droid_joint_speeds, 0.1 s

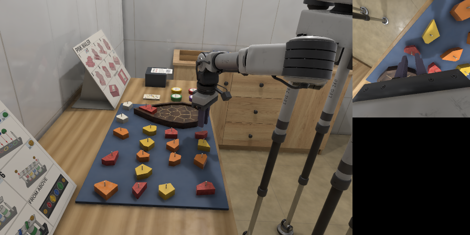R joints -43 109 95 138 81 73 -36, 534 -139 71, -1 0 -100, 83 56 -1, 20. Torso joints 644. Base. Camera 967 584 531, -36 -80 -47, -92 39 5

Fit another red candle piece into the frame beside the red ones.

[-0.02, -0.01, 0.03, 0.03, 0.05, -0.02, 0.01, 0.82, 0.000, 0.000, 0.000, 0.00]
